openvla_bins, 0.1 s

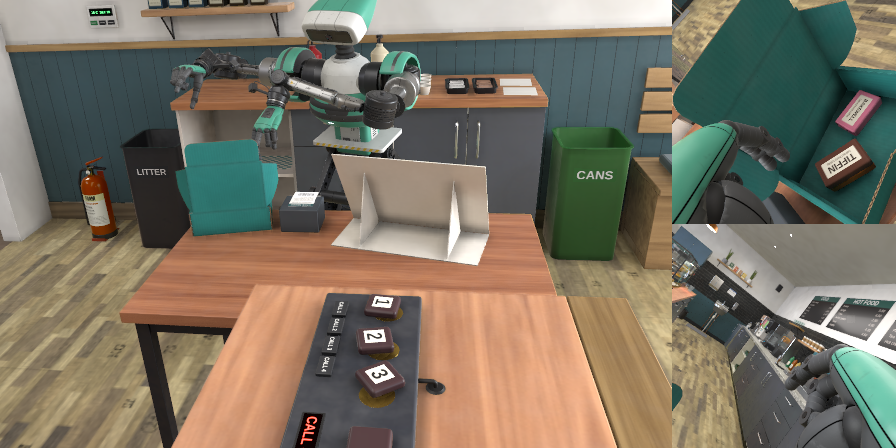R -462 -389 1872, -18 94 -29, -26 -33 -91, 55, tips 15 -1 124, 15 94 125, 6 43 74, -10 40 66, -21 39 60. L -219 -229 1909, 4 88 47, 46 -44 77, 80, tips 15 1 125, 24 -94 125, 7 -95 125, -10 -40 66, -22 -39 59. Base. Camera 814, -5 -90 -43

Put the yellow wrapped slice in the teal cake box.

128 128 128 128 128 128 144 128 128 128 128 128 128 128 128 128 128 128 128 128 128 128 136 117 114 130 125 129 214 128 128 128 128 128 128 128 128 128 128 128 128 128 128 128 128 128 128
